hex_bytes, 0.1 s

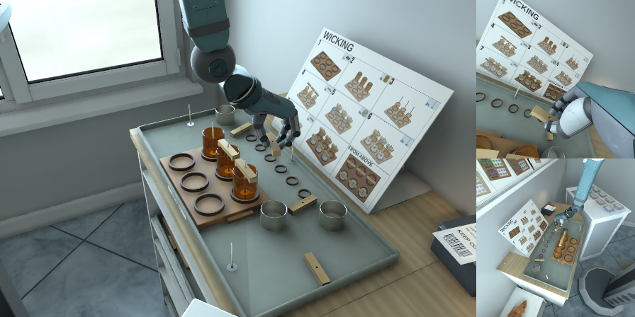R 73 471 718, 2 99 13, 99 -4 13, 11, tips 15 32 124, 20 57 126, 4 59 125. Camera 627, 0 58 81, 100 0 0

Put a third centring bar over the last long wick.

8F974F81781B806776FFF800800800800800800800800800
